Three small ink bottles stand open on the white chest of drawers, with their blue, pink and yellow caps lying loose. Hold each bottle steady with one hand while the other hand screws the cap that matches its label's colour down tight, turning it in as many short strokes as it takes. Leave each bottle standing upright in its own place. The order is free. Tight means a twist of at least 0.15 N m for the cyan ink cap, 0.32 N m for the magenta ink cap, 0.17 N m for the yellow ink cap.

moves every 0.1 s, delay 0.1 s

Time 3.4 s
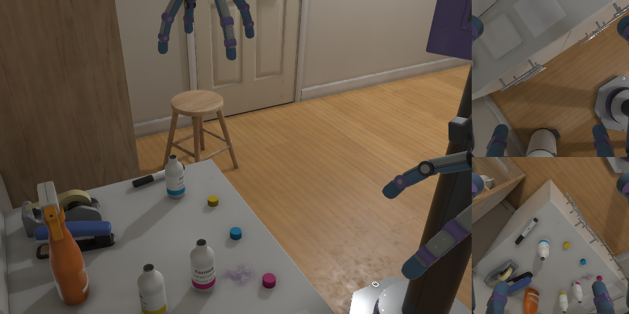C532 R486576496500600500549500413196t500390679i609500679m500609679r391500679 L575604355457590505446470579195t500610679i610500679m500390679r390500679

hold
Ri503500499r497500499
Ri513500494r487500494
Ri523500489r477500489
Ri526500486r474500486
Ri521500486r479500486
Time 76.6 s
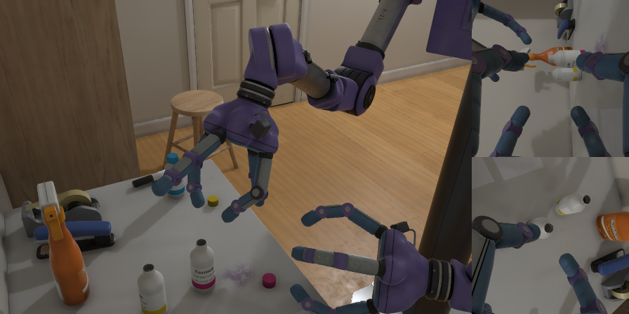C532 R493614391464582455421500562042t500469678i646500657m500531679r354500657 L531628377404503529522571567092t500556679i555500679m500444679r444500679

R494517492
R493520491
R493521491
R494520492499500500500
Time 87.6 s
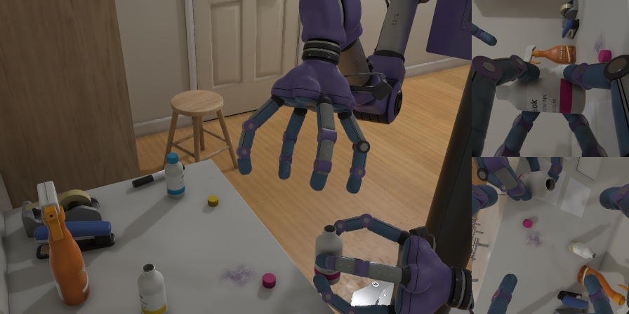C532 R528600395482584449404473490159t500408679i587500679m500586679r415500679 L540628374404498529519569570050t500536677i534503676m496466677r465498677

R501514511510472518500t500508500i489500500m500488500r512500500 L511500497
R498517506510472517500t500509500i489500500m500488500r512500500 L506500498
R497519503510472516500t500509500i488500500m500488500r512500500
R496520501510472516500t500510500i488500500m500488500r512500500 Lt499482491m520526486
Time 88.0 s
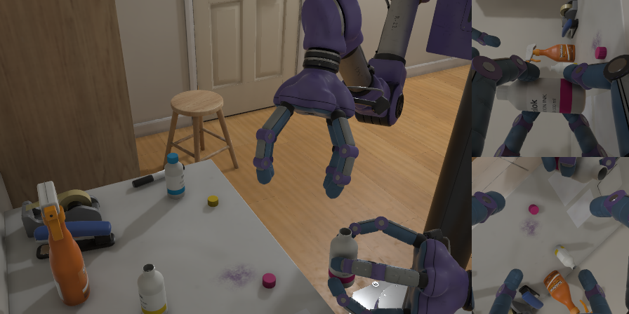C532 R528606399480586453428455448134t500418679i574500679m500572679r430500679 L545628373404498529519569570050t500536677i534503676m496466677r465498677

R496520501510471516500t500510500i488500500m500488500r512500500 Lt499482491
R496519501510471516500t500510500i488500500m500488500r512500500 Lt499481491
R496520500511471515500t500511500i488500500m500488500r512500500 Lt499481491
R495522496512471513500t500512500i488500500m500488500r512500500 Lt499481491
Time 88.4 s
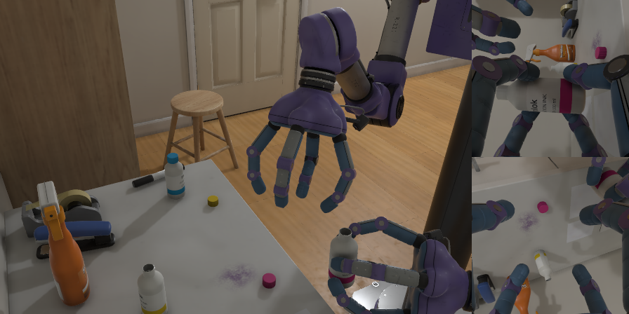C532 R527614400479588457463452421110t500430679i561500679m500560679r442500679 L545628373404498529519569570050t500536677i534503676m496466677r466497677

R493524491513471511500t500512500i487500500m500487500r512500500 Lt499481491
R490526486514471509500t500512500i487500500m500487500r512500500 Lt499481491
R488527481515472507500t500512500i487500500m500487500r512500500 Lt499481491
R487527479515473505500t500513500i487500500m500487500r511500500 Lt499481490
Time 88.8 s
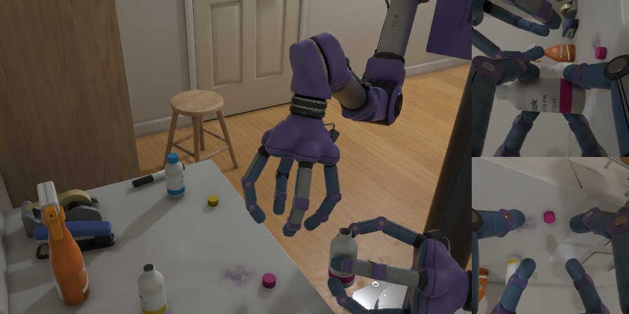C532 R523626396483593467514470406076t500447679i544500679m500542679r459500679 L545628373404498529519569570050t500536677i534503676m496466677r466497677

R488525479513476504500t500513500i494500500m500494500r506500500 Lt499481490
R491520483510481502500t500513500i494500500m500495500r505500500 Lt499481491
R494514489507486501500t500503499i497500499m500497499r503500499 Lt499482491
R496506495t500505497i487500495m500488495r511500495 Lt499482491
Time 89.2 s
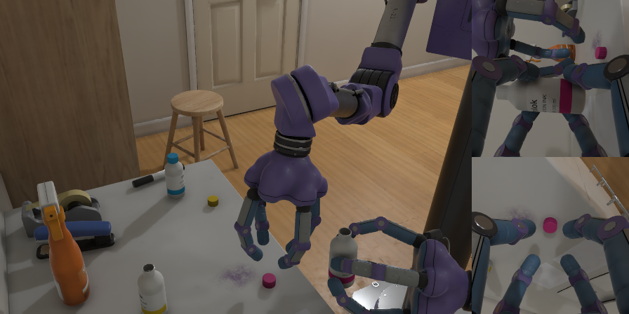C532 R519636388488597480546488412051t500463679i534500679m500533679r467500679 L544628373404498529519569570050t500535677i534503676m496466677r466497677

Rt500505500i498500500m500499500r501500500 Lt499481491
Rt500506499i493500498m500493498r506500498 Lt499481491
Rt500510496i487500494m500487494r513500494 Lt499481491
R500501499500500500500t500499501i502500501m500502501r498500501 Lt499481491
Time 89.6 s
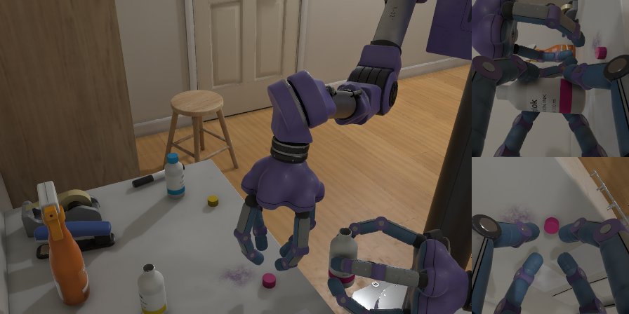C532 R518637388488597481549489413041t500468678i528500678m500528678r472500677 L545628373404498529519569570050t500535677i534503676m496466677r466497677

R500504498502500499500t500498502i508500503m500509503r492500503 Lt499481491
R499508497505500497500r489500505 Lt499481491
R498512496507500495500 Lt499481491
R497516496509500495500 Lt499481491
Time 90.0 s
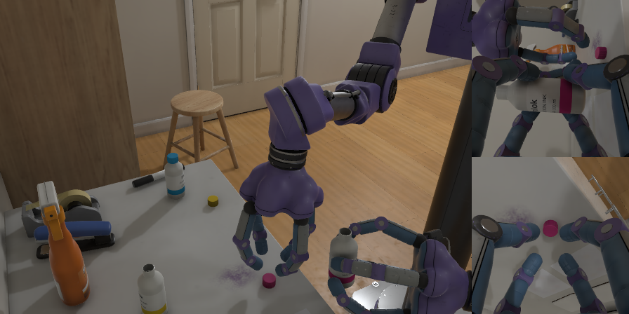C532 R518640387491599486548492413043t500468678i530500678m500531678r470500678 L545628373404498529519569570050t500535677i534503676m496466677r466497677

R497517496509500495500 Lt499481491
R498516497508500495500 Lt499481491
R498514498505500497500 Lt498481491
R499512499503500498500 Lt498481491
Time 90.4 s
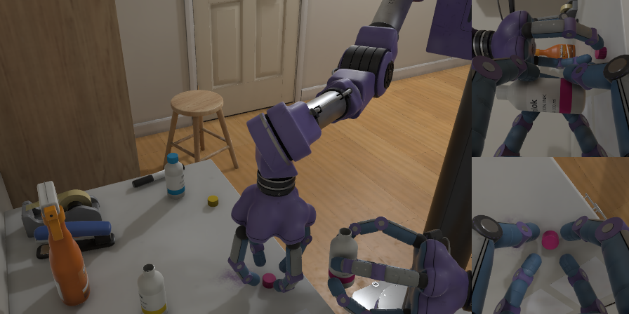C532 R517647386499600498548499412044t500468679i531500679m500532679r469500679 L544628373404498529519569570050t500535677i534503676m496466677r466497677

R500509499 Lt498481491
R500505499 Lt498481491
Lt498481491r525519487
Lt498481491
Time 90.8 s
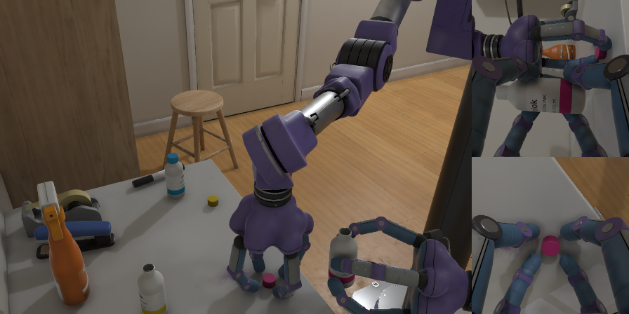C532 R517650386500600500548500412044t500468679i531500679m500532679r469500679 L545628373404498529519569570050t500535677i534503676m496466677r466497677

Rr499500500 Lt498481491
Lt498481490
Rt500506500i494500500m500494500r507500500 Lt498481490
Rt500511500i489500500m500489500r511500500 Lt498481490
Rt500511500i488500500m500488500r512500500 Lt498481490
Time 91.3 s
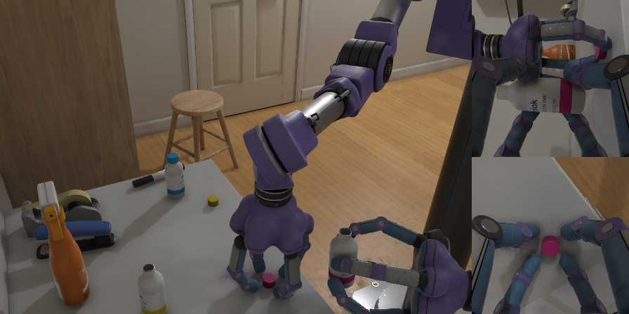C532 R517650386500600500548500412044t500468679i531500679m500531679r469500679 L545628373404498529519569570050t500535677i534503676m496466677r465498677

Rt500504498i493500497m500493497r508500497 Lt498481491
Rt500513494i481500490m500481490r519500490 Lt498481491
Rt500517491i475500485m500476486r525500485 Lt498481490r525518486
R500498500t500518490i474500484m500476485r526500484 Lt498481490
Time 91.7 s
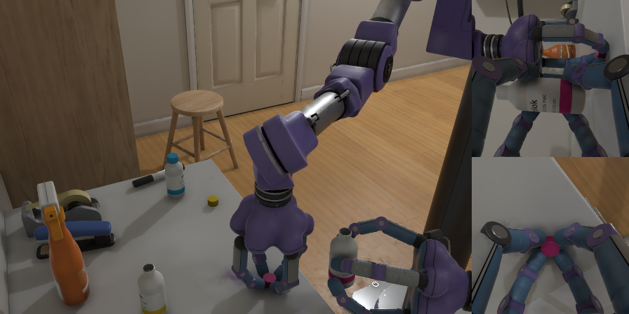C532 R517650386500600500548500412020t500480677i520500677m500519677r480500678 L545628373404498529519569570050t500535677i534503676m496466677r465497677

R500491500498498502500i474500484m501475485r527500483 Lt498481490
R500483498496495503500i475500485m501476486r526500484 Lt498481491
R501475492495489503500i476500485m501477486r525500484 Lt498481491
R500469486495482504500t500516491r525500485 Lt498481491
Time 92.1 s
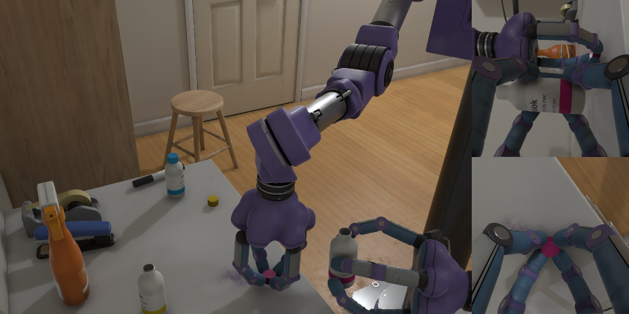C532 R517646385498600497551499414018t500481677i519500677m499518677r481500677 L545628373404498529519569570050t500535677i534503676m497466677r466497677

R500465480497474505500t500515491i477500486m501478486r524499485 Lt498481491
R499464477499467505500 Lt498481491
R500465476500463505500 Lt498481491
R502467479500461505500m502479487r523499486 Lt498481490
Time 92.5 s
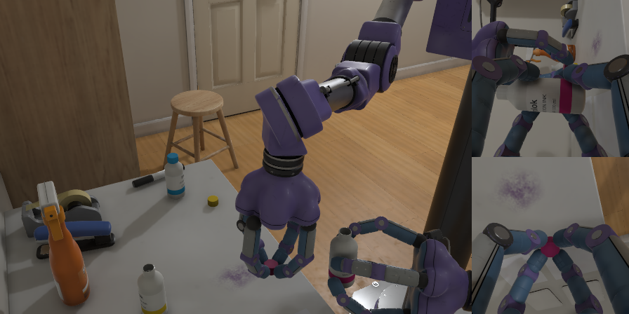C532 R517632377494599490579499438018t500481677i519500677m499518677r481500677 L545628373404498529519569570050t500535677i534503676m497466677r466497677

R504470484500461505500 Lt498481490
R505474490501461505500 Lt498481490
R506477495501461506500i478501487 Lt498481491
R506477497501461506500 Lt498481491
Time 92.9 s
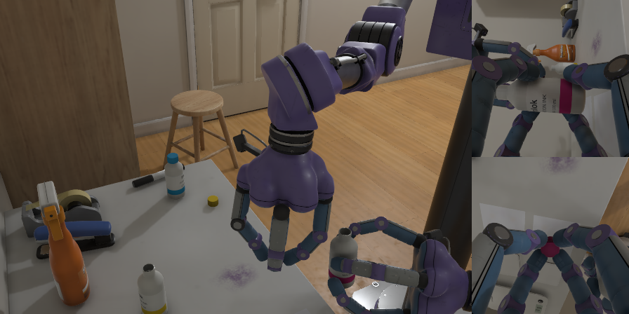C532 R518619370493599488599506491018t500481677i519499677m499518677r481500677 L544628373404498529519569570050t500535677i534503676m497466677r466497677

R507478498502461506500 Lt498481491
R507478498502461506500 Lt498481490
R508479498502461506500 Lt498481490
R507479500503461506500m502479488 Lt498481490
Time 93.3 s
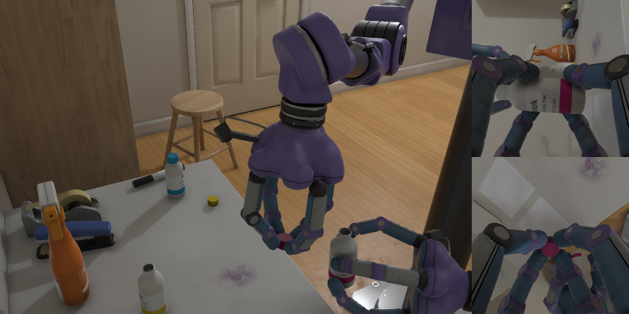C532 R521610369492599485587514548018t500481677i519500677m499519677r481500677 L545628373404498529519569570050t500535677i534503676m497466677r466497677

R508481503503461506500 Lt498481490
R510483507502461506500 L499500500t498481491
R511486514502461507500 L495500502t498481491
R512489518502462507500 L490500503t498481491
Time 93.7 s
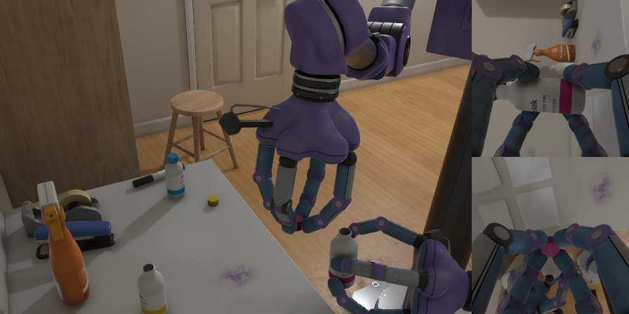C532 R525601370491598484544519588018t500481677i519500677m499519677r481500677 L544628373404498529519569570050t500535676i534503676m497466677r466497677

R513493521503465507500 L484500505t498481490
R512495521503468506500 L479499506t498481490
R509496517502475504500 L477500507t498481490
R506497511502483503500 L478499506t498481490m519527485
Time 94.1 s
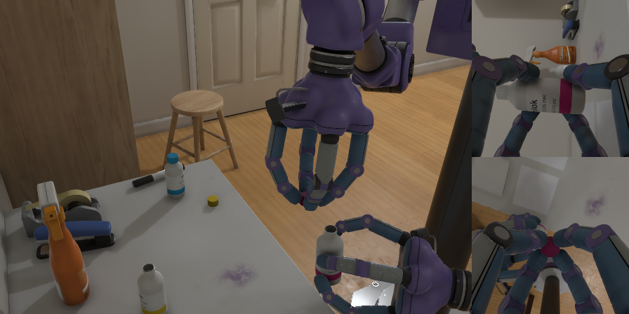C532 R530598377490598481497518598018t500481677i519500677m499519677r481500677 L539628375404497529519569570050t500535676i534503676m497466677r466497677

R503500505502491501500 L483500505t498481491
L488500504t498481491
R500500500 Lt498481491
Lt498481491
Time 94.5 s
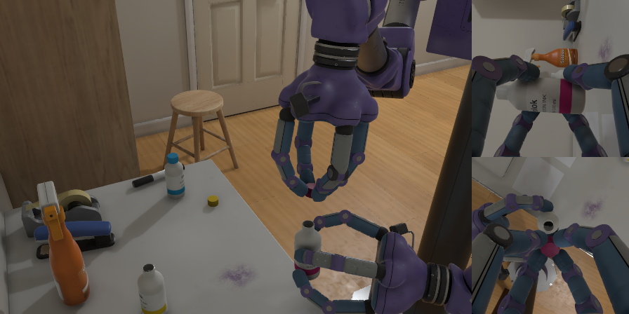C532 R532597381490598481475516595018t500481677i519500677m499519677r481500677 L531628378404497529519569570050t500535676i534503676m496466677r466497677

Lt498481490
Lt498481490
R499502500 Lt498481491
R498506498501500499500 Lt498481491
R496512496502500499500 Lt498481491
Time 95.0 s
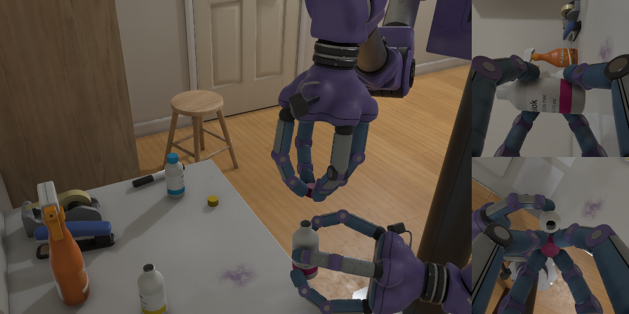C532 R532597381491598481475516596018t500481677i519500677m499519677r481500677 L530628377404497529519569570050t500535676i534503676m496466677r466497677

R496517495502500499500 Lt498481491
R498521496502500499500 Lt498481491
R499518498 Lt498481491
R499512499 Lt498481491
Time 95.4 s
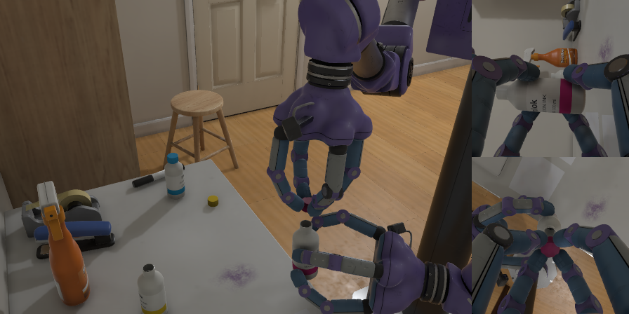C532 R531603380492598484475513596018t500481677i519500677m499519677r481500677 L530628377404498529519569570050t500536677i534503676m496466677r466497677

R499508499 Lt498481491
R499506499 Lt498481491
R499504499r522498486 Lt498481491
R499502498 Lt498481491
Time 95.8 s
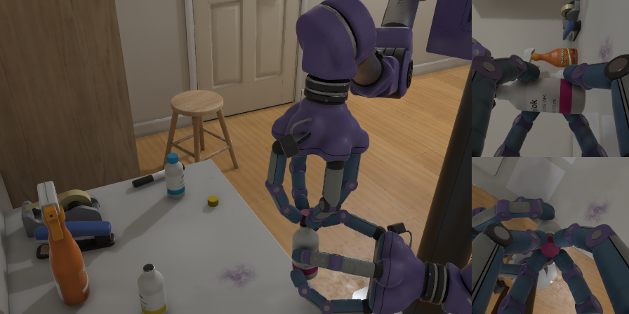C532 R530608379492599485475513596018t500481677i519500677m499519677r481500677 L530628377404498529519569570050t500536677i534503676m496466677r466497677

R499502497 Lt498481491
R499502497501500500500 Lt498481491
R499502497505500498500 Lt498481491
R499502498508500496500 Lt498481491
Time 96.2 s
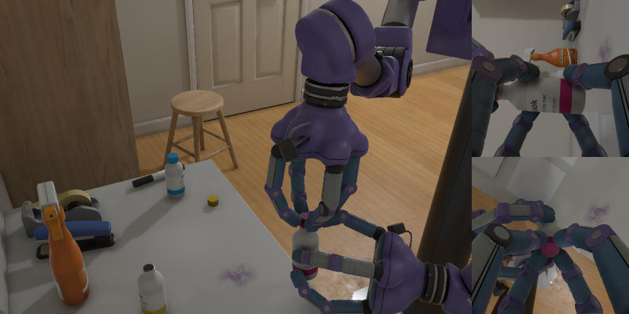C532 R530609378493599485475513596018t500481677i519500677m500519677r481500677 L530628377404498529519569570050t500536677i534503676m496466677r466498677

R498502498510500495500 Lt498481491
R499503499510500495500 L500500500t498481491
Lt498481491
Lt498481491
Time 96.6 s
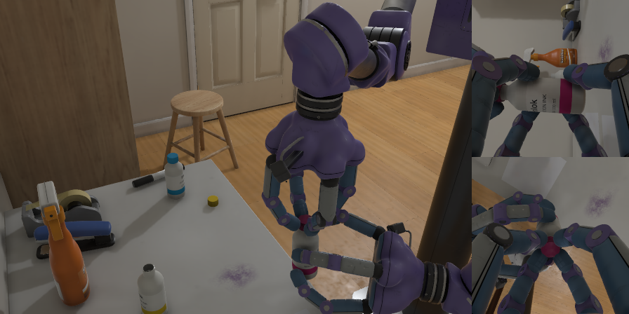C532 R530610378500600499476501597018t500481677i519500678m500519677r481500677 L530628378404498529519569570050t500536677i534503677m497466677r466497676

Lt498481491
Lt498481491
R500501500500505500500 Lt498481491
R500501500500522500500 Lt498481491
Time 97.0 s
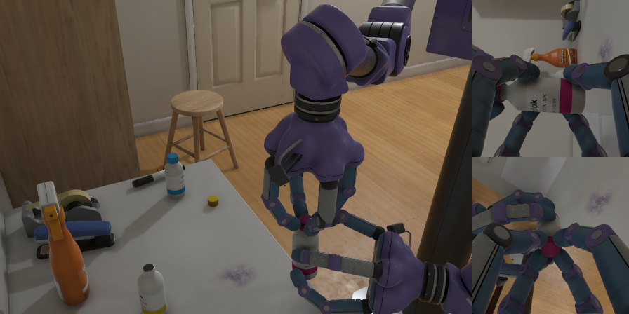C532 R530610378500600500476500597018t500481677i519500678m500519677r481500677 L530628378404498529519569570050t500536677i534503677m497466677r466497676

R500501500501539500500m502479487r521498488 Lt498481491
R500501501501547500500 Lt498481491
R500501501500549500500 Lt498481491
R500501501500549501500 Lt498481491
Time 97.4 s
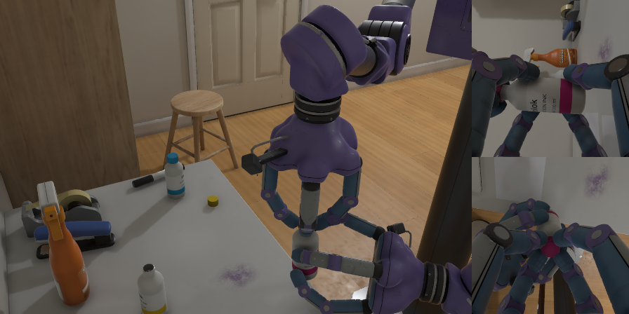C532 R530610378500600500524500597018t500481677i519499678m501519677r481500677 L530628378404498529519569570050t500536677i534503677m497466677r466497676

R500501500500549500500 Lt498481491
R500501500500549500500 Lt498481491
R499501501501549500500i477502486 Lt498481491
R500501500501549500500 Lt498481491
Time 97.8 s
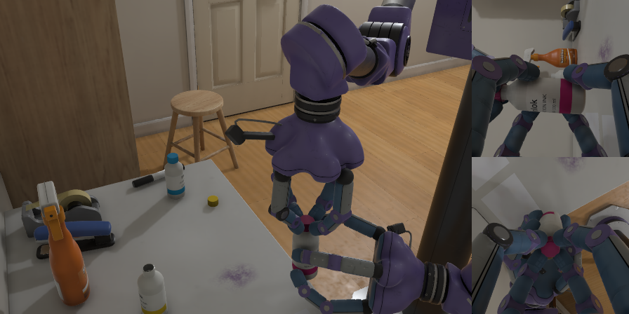C532 R530610378500600499582500557018t500481677i519499678m500519677r481500677 L530628378404498529519569569050t500536677i534503677m497466677r466497676

R500501500500549500500 Lt498481491
R500501500500549500500 Lt498481491
R500501501500549500500 Lt498481491
R500501500500549500500 Lt498481491
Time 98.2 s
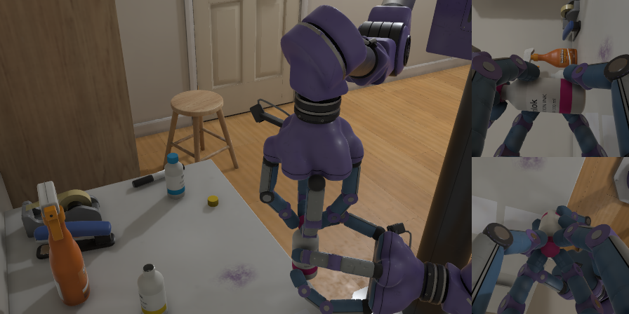C532 R530610378500600500599500487018t500481677i519499677m500519677r481500677 L530628378404498529519569569050t500536677i534503677m497466677r466497676

R500501500500549500500 Lt498481491r524519487
R500501500501549500500 Lt498481491
R500501501501548500500 Lt498481491
R500501501500548500500 Lt498481491
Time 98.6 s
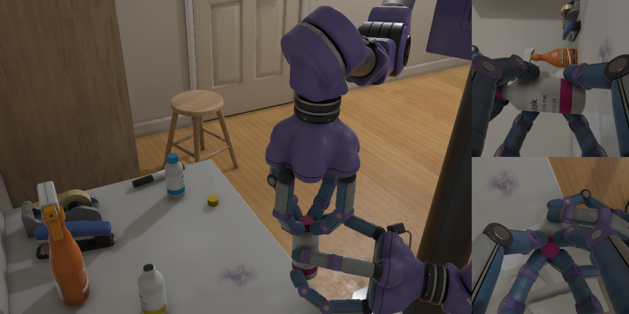C532 R530610378500600500565500424018t500481677i519499677m500519677r481500677 L530628378404498529519569570050t500536677i534503677m497466677r466497676

R500501500500549500500 Lt498481491
R500501500500549500500 Lt498481491
R500501500500549500500 Lt498481491
R500501501500549500500 Lt498481491
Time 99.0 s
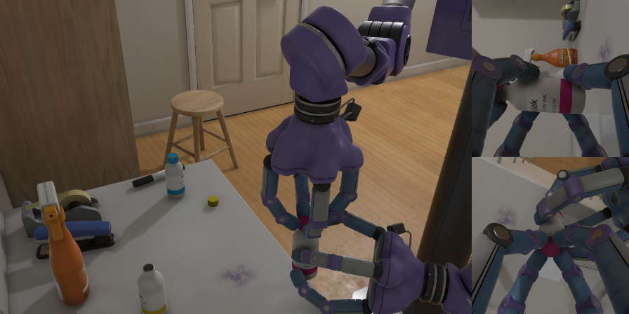C532 R530610378500600500508500400018t500481677i519500677m500519677r481500677 L530628378404498529519569569050t500536677i534503676m497466677r466497676

R500501500500549500500 Lt498481491
R500501500500549500500 Lt498481491
R500501500500549500500t500515491i477503486m501479487r522497487 Lt498481491
R500501501500548500500 Lt498481491
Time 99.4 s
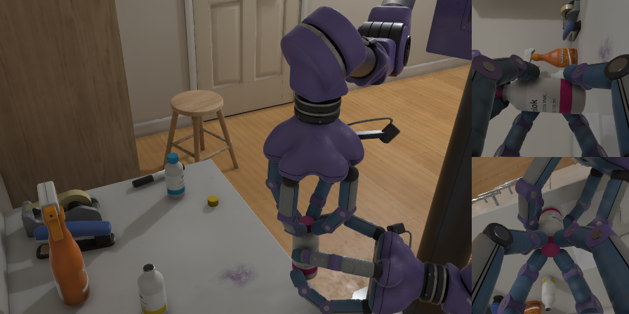C532 R530610378500600500433500426018t500482677i519500677m500519677r481500677 L530628378404498529519569570050t500536677i534503676m497466677r466497676

R499501501500548500500 Lt498481491
R499501500501549500500 Lt498481491
R500501500501549501500i477502486m501477487r523497487 Lt498481491
R500500500500549501500 Lt498481491
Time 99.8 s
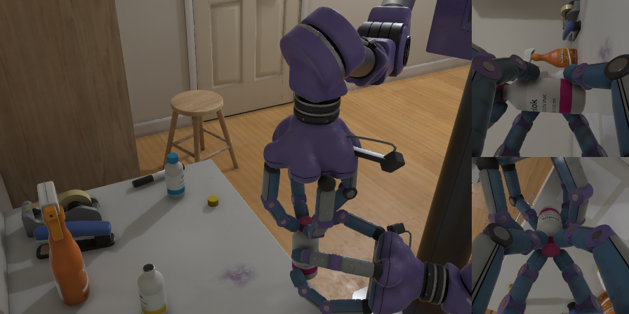C532 R530610378501600500401501489018t500482677i519500677m500519677r481500677 L530628378404498529519569570050t500536677i534503677m497466677r466497676

R500500501500549500500 Lt498481491
R499501501500549500500 Lt498481491
R500501500500546501500 Lt498481491
R500501500500531501500m501478487r522498487 Lt498481491
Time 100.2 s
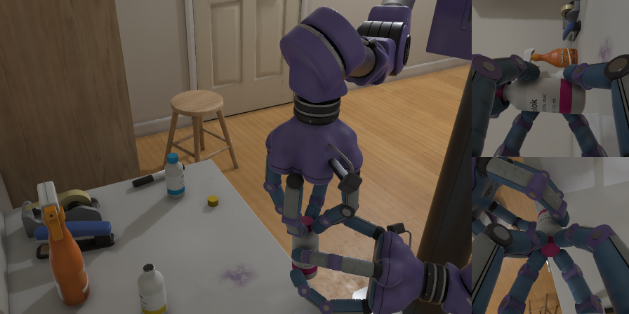C532 R530610378501600500419500558018t500482677i519500677m500519678r481499678 L530628378404498529519569569050t500536677i534503677m497466677r466497676

Lt498481491
Lt498481491
Rt500514492i478501487m501479487r521498487 Lt498481491
Rt500511494i482501490m501483490r517498490 Lt498481491
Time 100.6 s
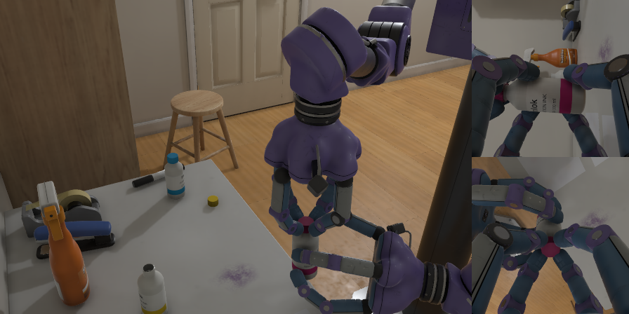C532 R530610378500600500437500578018t500482677i519500677m500519678r481500678 L530628378404498529519569569050t500536677i534503677m497466677r466497676

R500500501500500500500t500504498i493500497m500493497r507499497 Lt498481491
Rt500499500i501500500m500501500r499500500 Lt498481491
R500501500t500497500i503500500m500503500r497500500 Lt498481491
Lt498481491
Rm500502500r498500500 Lt498481491
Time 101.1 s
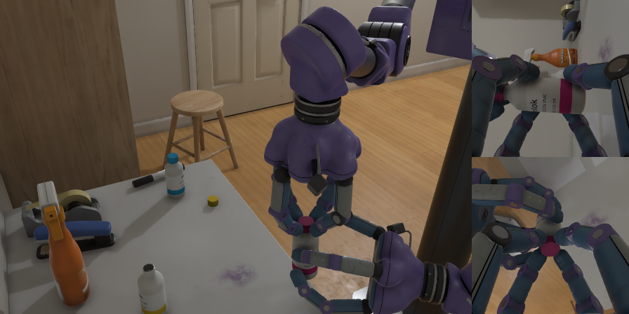C532 R530610378500600500437500578022t500479677i521500678m500521678r479500678 L530628378404498529519569569050t500536677i534503677m497466677r466497676

R500500500500498500500 Lt498481491
R500500500500482500500 Lt498481491
R500500500500463500500t500500499 Lt498481491
R500500500500453500500 Lt498481491
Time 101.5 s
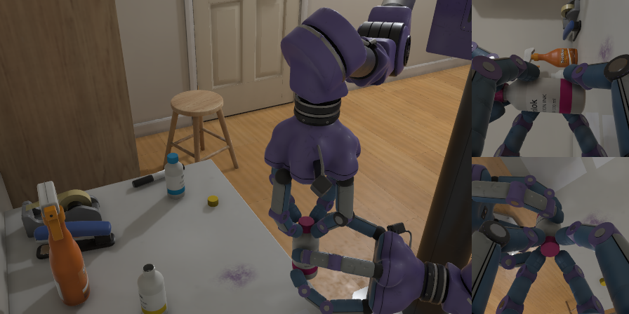C532 R530611378500600500429500571025t500478677i522500678m500522678r478500678 L530628377404498529519569570050t500536677i534503677m497466677r466497676

R500500500500451500500 Lt498481491
R500500500500451500500 Lt498481491
R500500500500451500500 Lt498481491
R500500500500451500500i500500499 Lt498481491
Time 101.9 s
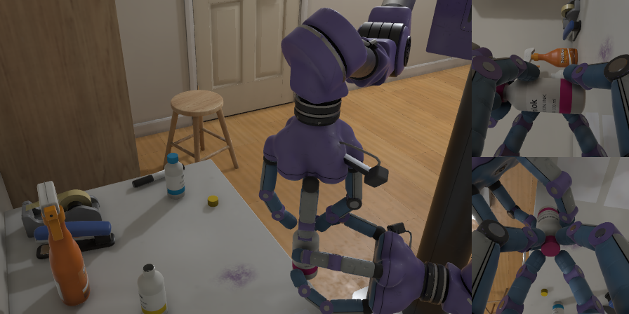C532 R530611378500600500400500508025t500478677i523500678m500522678r478500678 L530628377404498529519569570050t500536677i534503677m497466677r466497676

R500500500500451500500 Lt498481491
R500500500500451499500t500501500 Lt498481491
R500500500500451499500 Lt498481491
R500500500500451500500 Lt498481491
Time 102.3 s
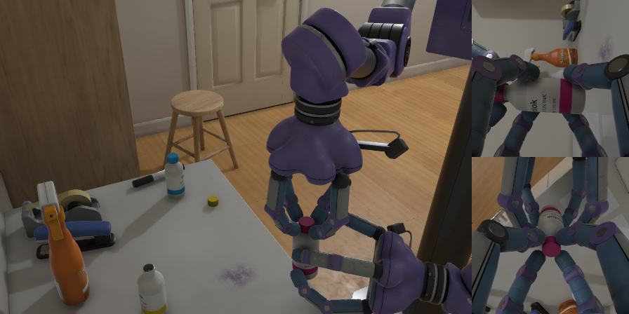C532 R530611378500600500421500439025t500478676i523501677m500522678r478500678 L530628377404498529519569570050t500536677i534503677m497466677r466497676

R500500500500451500500 Lt498481491
R500500500500451500500 Lt498481491
R500500500500451500500 Lt498481491
R500500500500451500500 Lt498481491
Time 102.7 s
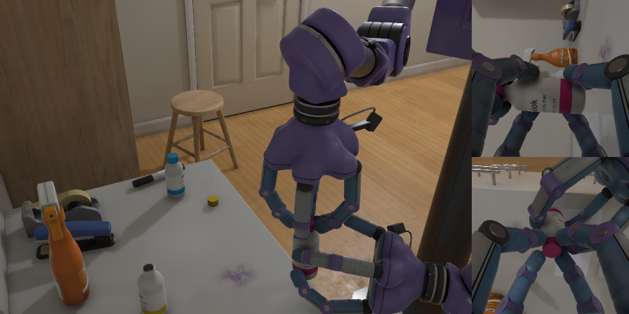C532 R530611378501600500473500404025t500479676i523501677m500523678r478500678 L530628377404498529519569570050t500536677i534503676m497466677r466497676

R500500500500451500500 Lt498481491
R500500500500452500500 Lt498481491
R500500500500452500500 Lt498481491
R500500500500451500500 Lt498481491
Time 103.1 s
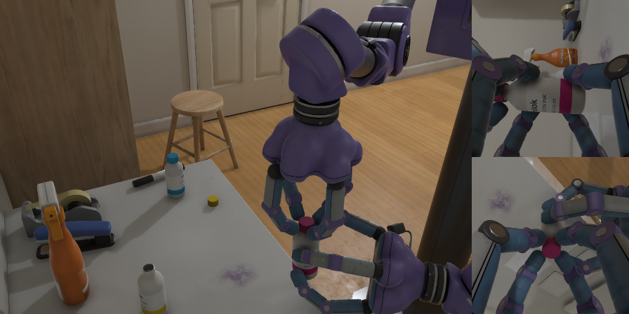C532 R530611378501600500551500414025t500479676i523500677m499523678r478500678 L530628377404498529519569570050t500536677i534503677m497466677r466497676

R500500500500451500500 Lt498481491
R500500500499451500500 Lt498481491
R500500500499451500500 Lt498481491
R500500500500451501500 Lt498481491
